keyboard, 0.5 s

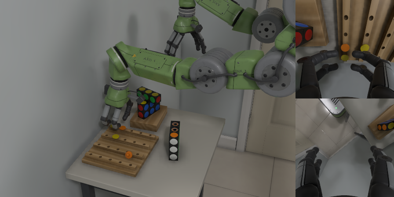R 131 552 1240, 0 100 0, -88 0 -48, 126, tips 18 -74 147, 18 74 147, -18 74 147, -18 -74 147. L -121 692 988, -12 99 5, -39 0 -92, 30, tips 18 23 131, 18 -23 131, -18 -23 130, -18 23 130. Base. Camera 1518, -1 52 86, 100 2 0

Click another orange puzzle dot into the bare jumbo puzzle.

L> f11
